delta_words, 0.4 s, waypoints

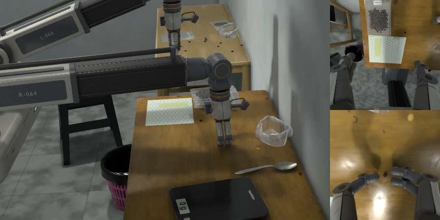R 122 757 1322, 2 100 2, 6 1 -100, 21, tips 0 -20 129, 12 19 131, -12 18 130. L -5 561 1578, 0 100 0, 0 0 -100, 126, tips 0 75 145, 12 -74 147, -12 -74 147. Camera 766, -3 44 90, 100 7 0

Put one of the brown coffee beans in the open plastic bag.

R right 2 near 2 cw 7 close 1t500500500i500500500m500500500 L right 0
